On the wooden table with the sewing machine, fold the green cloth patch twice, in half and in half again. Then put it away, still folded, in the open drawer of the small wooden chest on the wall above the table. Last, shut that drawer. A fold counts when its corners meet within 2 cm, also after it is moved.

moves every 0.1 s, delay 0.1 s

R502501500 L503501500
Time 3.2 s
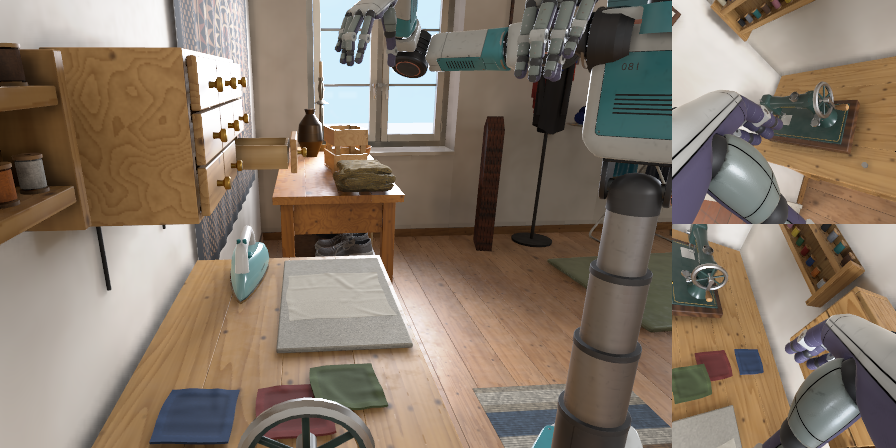C518 R518490479500600500434500425093t515490622i521603619m504605623r487605619l472601598e555482565 L566496402500600499566500575093t515510622i521397619m504395623r487394619l472398598e656465377

hold
R502501499500499500500
R501503499500498499500 L502500500
R499506498500497498500e498510497
R498509497500495497500e497512495
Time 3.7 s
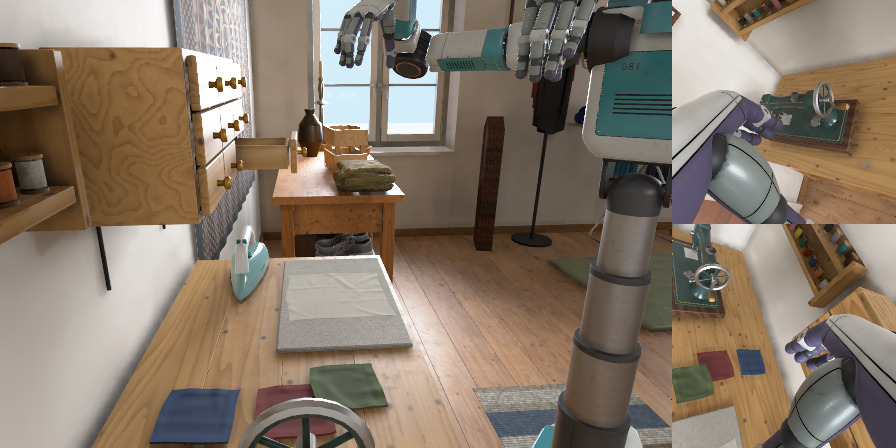C518 R518491479501600500436501423093t515490622i521603619m504605623r487605619l472601598e555483565 L566496402501600500566500575093t515510622i521397619m504395623r487394619l472398598e656465377

R497511495499494497500e497511494
R496513494499493497500e497512494
R496515492499491497500e495511491
R496516489499490496500e494513489
R496517487499489497500e493514486
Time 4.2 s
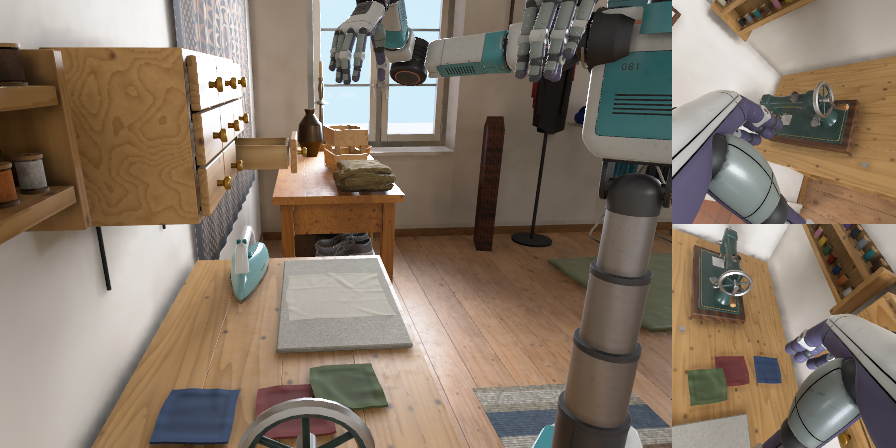C518 R515498475508600500447504415093t515490622i521603619m504605623r487605619l472601598e553488562 L566496402501600499566500575093t515510622i521397619m504395623r487394619l472398598e656465377

R496517484498488497500e493511486
R496518482498487497500e492510484
R497517480498487498500e491508482
R497517478498486500500e491507481
R497516477498486501500e491507479
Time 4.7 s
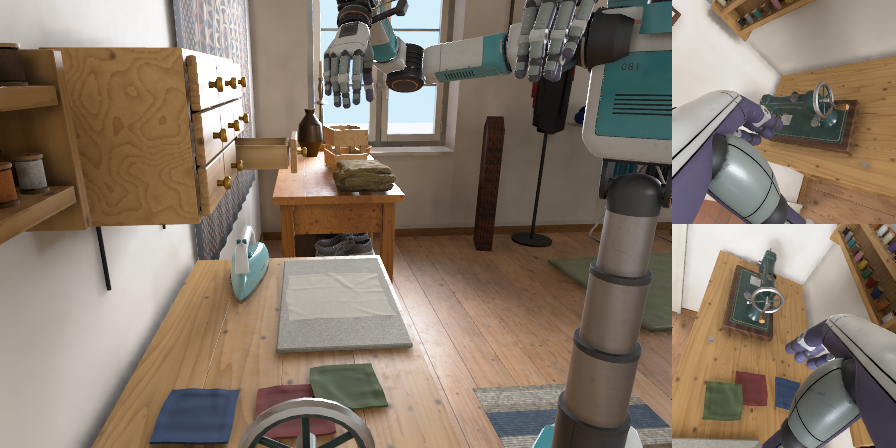C518 R511509464513599500473503404093t515490622i521603619m504605623r487605619l472601598e548492553 L566496402501600499566500575093t515510622i521397619m504395623r487394619l472398598e656465377

R498514477498487501500e491503479
R498512477498487501500e491499479
R497509478498488503500e491498478
R497508479499489504500e492496479
R498507481499490504500e493494481
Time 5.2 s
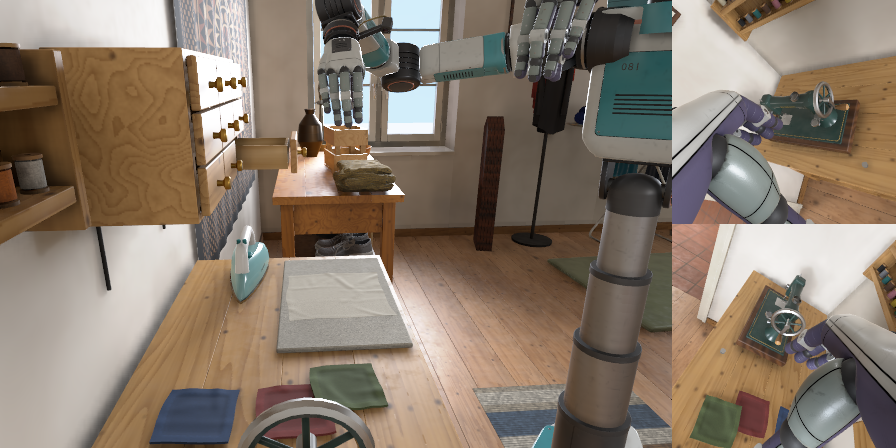C518 R508515452510600500497500400093t515490622i521603619m504605623r487605619l472601598e544491542 L566496402500600499566500575093t515510622i521397619m504395623r487394619l472398598e656465377

R497504484499491504500e493493481
R497503486499492504500e494493483
R497502489500493504500e496494486
R497501491500495504500e496493487
R498500493500496503500e497494489
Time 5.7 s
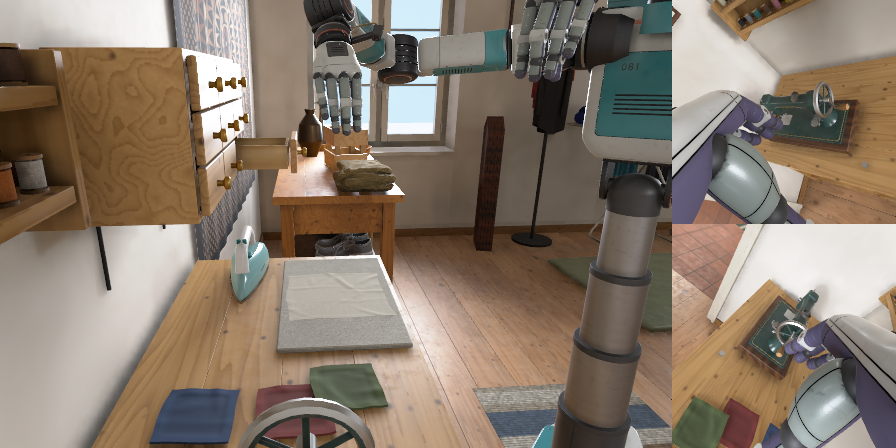C518 R505517445503600500511500401093t515490622i521603619m504605623r487605619l472601598e541487536 L566496402501600499566500575093t515510622i521397619m504395623r487394619l472398598e656465377

R499499496500497503500
R501499498500498502500
R502501499
hold
hold
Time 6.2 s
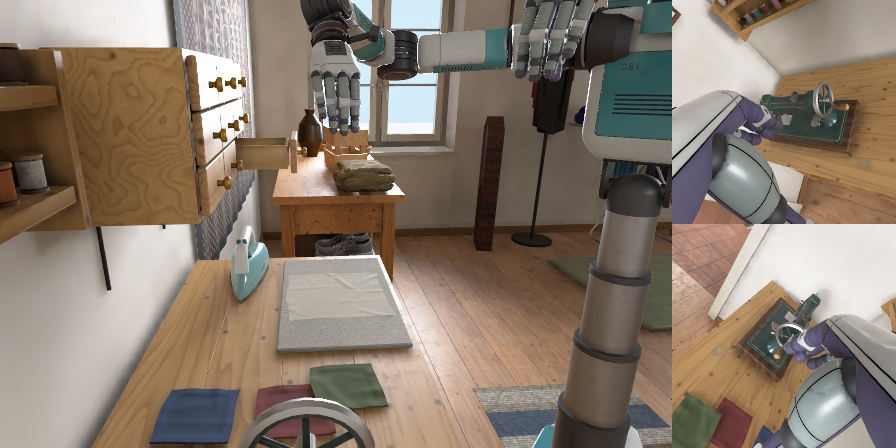C518 R504517443500600500515500401093t515490622i521603619m504605623r487605619l472601598e541485534 L566496402501600499566500575093t515510622i521397619m504395623r487394619l472398598e656465377

hold
hold
hold
R504500500
R505500501
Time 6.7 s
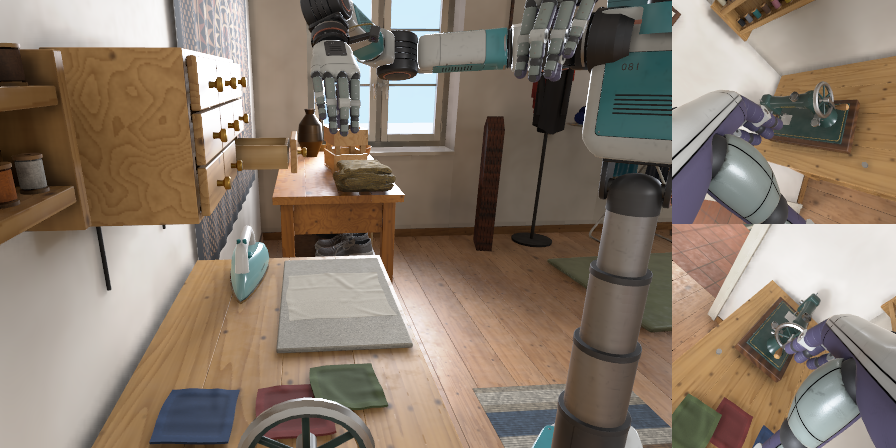C518 R504517443500600500515500401093t515490622i521603619m504605623r487605619l472601598e541485534 L566496402501600499566500575093t515510622i521397619m504395623r487394619l472398598e656465377

hold
hold
hold
R502511499t500503500i500497501m500497500r500497500l500498501
R503523499t500506500i500494502m500493500r500494500l500496502
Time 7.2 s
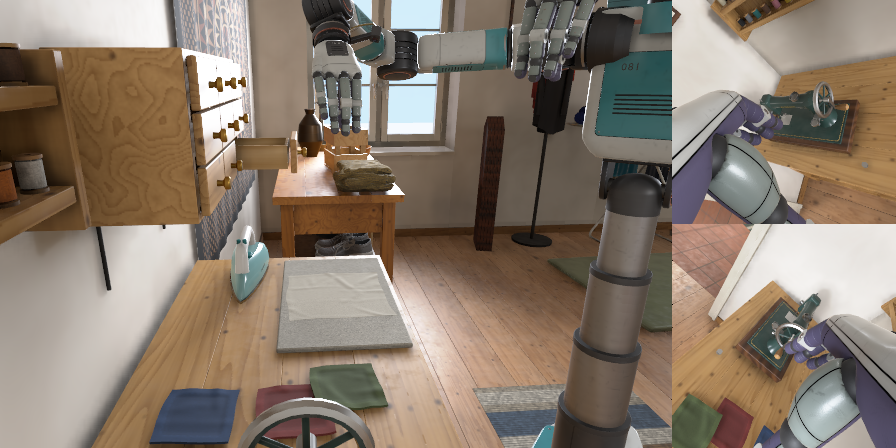C518 R504518443500600500515500401093t515491622i521603619m504604623r487605620l472601599e541486534 L566496402500600499566500575093t515510622i521397619m504395623r487394619l472398598e656465377

R503533500t500509500i500492503m500491500r500491500l500493503
R502539500t500510500i500490502m500489500r500490500l500494503
R502541500t500511500i500490502m500489500r500489500e501513498
R502540500t500511500i500490501m500489500r500489500l500497502e501512497
R502535500t500510500i500491501m500489500r500489500l501495502e501512496
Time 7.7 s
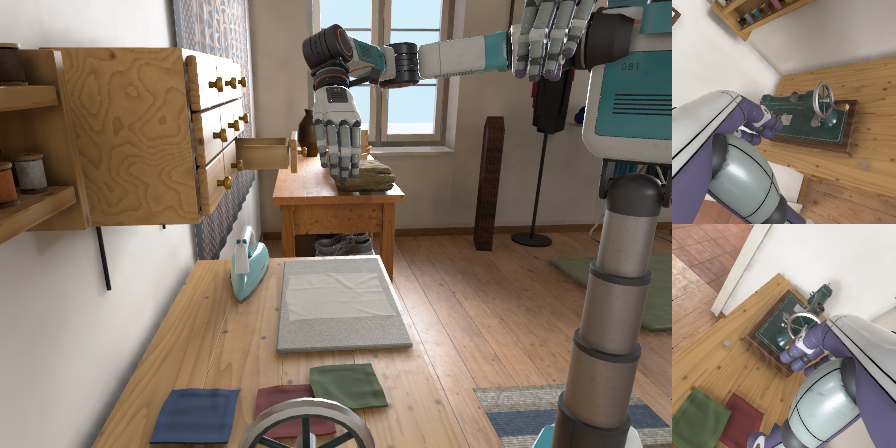C518 R504539443500600500515500401067t515506622i521588623m504588623r488589620l472593603e542492535 L566496402500600499566500575093t515510622i521397619m504395623r487394619l472398598e656465377

R503527500t500508500i500490500m500489500r500489500l501493503e500510495
R503515500t500506500i500490500m500489500r500489500l501492503
Rt500505500i500489500m500489500r500489500l500491503
Rt500505500i500489500m500489500r500489500l500490502
Rt500506500i500490500m500495500r500494500l500490502
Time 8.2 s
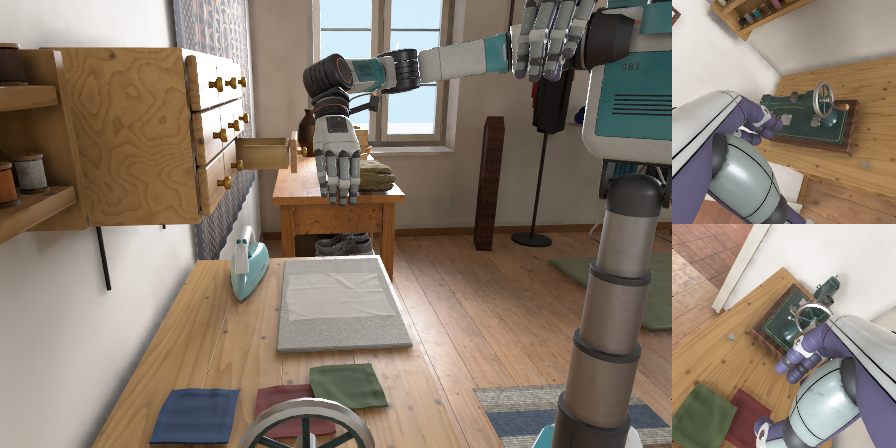C518 R504547443500600500515500401040t515517622i521572623m504571623r488571620l472581607e542494535 L566496402501600499566500575093t515510622i521397619m504395623r487394619l472398598e656465377

Rt500507500i500496500m500495500r500495500l500490501
Rt500508500i500497500l500491501
R502499500t500505500l500494500
Rt500505500
R502499499t500503499i500499500
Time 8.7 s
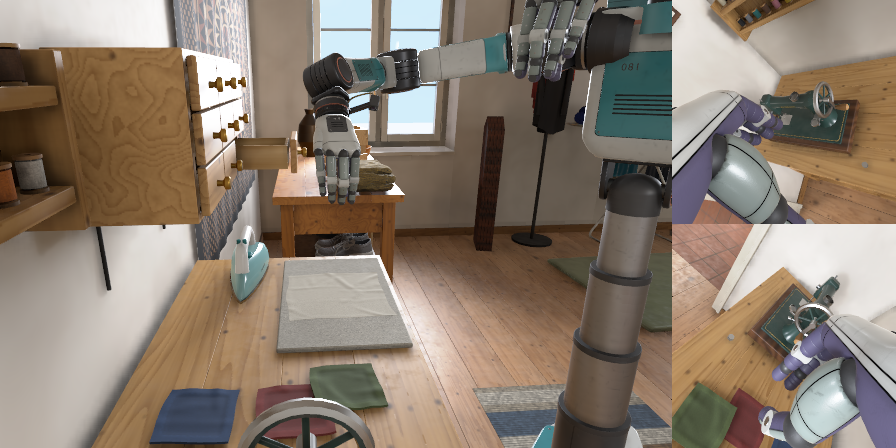C518 R504546443500600500515500401025t515525622i521566623m504566623r488566620l472568608e542494535 L566496402501600499566500575093t515510622i521397619m504395623r487394619l472398598e656465377

Rt500507498i500496499m500498499
Rt500501500i499500500m500500499
Rt500501500i500501500m500501500
R503501500 L503502500
R503504500e500510496 L503504500e486508507
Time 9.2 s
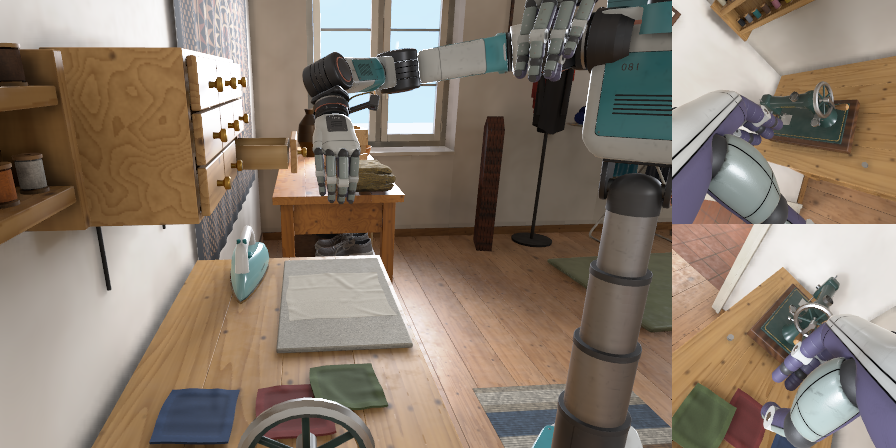C518 R504546443500600500515500401022t515529622i521565623m504566623r488566620l472568608e542494535 L566496402500600499566500575093t515510622i521397619m504395623r487394619l472398598e656465377

R503508500e501517496 L502508500e485517507
R502513501e500522495 L502513500e484522508
R502515500e500525495 L502516500e485524508
R502519500e500528495 L502520500e485527508
R502522500e500530495 L502523500e485530507
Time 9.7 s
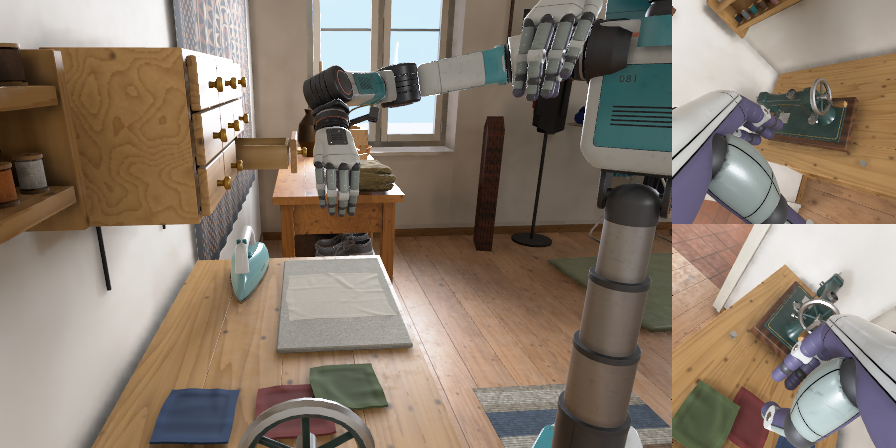C518 R504554443500600500515500401022t515529622i521566623m504566623r488566620l472568608e542505535 L566504402501600499566500575093t515510622i521397619m504395623r487394619l472398598e654478377

R502526500e501533495 L502526500e485533507
R502528500e501533495 L502529501e485534507
R502526501e500531495 L503527501e486531507
R503523500e500529495 L503524500e486528507
R503522500e500527495 L502522500e486526507
